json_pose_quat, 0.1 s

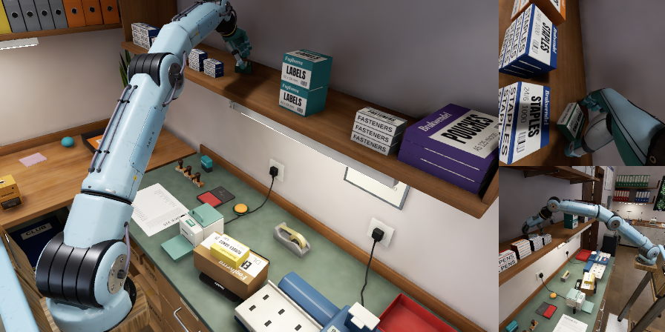R 923 372 1488, 40 -27 -88, 63 77 5, 83, tips 15 -2 125, 21 95 125, 4 96 125, -13 96 122, -27 94 107. Camera 101 -554 1837, 58 61 -54, 74 -67 4
{"arm": {"position": [0.923, 0.372, 1.488], "rotation": [0.240, 0.332, 0.910, -0.060], "gripper": 0.083, "thumb": [0.015, -0.002, 0.125], "index": [0.021, 0.095, 0.125], "middle": [0.004, 0.096, 0.125], "ring": [-0.013, 0.096, 0.122], "little": [-0.027, 0.094, 0.107]}}

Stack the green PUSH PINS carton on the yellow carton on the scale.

{"arm": {"position": [0.926, 0.374, 1.476], "rotation": [0.250, 0.345, 0.902, -0.075], "gripper": 0.082, "index": [0.021, 0.096, 0.125], "ring": [-0.012, 0.096, 0.122], "little": [-0.028, 0.096, 0.106]}}
